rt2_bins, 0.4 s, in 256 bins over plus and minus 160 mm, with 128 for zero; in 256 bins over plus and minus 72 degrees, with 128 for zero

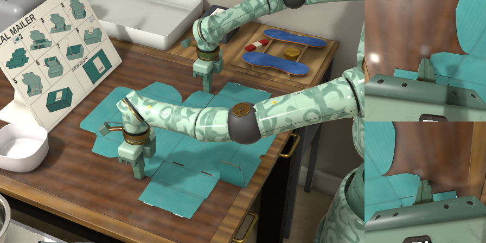R 606 -83 12, 0 -1 -100, -13 -99 1, 0. L 660 335 12, -1 3 -100, -12 -99 -3, 0. Base. Camera 168 1358 1101, 26 -73 -63, -94 -33 -1

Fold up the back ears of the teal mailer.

0 129 132 146 128 128 128 255 127 124 146 128 128 128 255 128 128 128
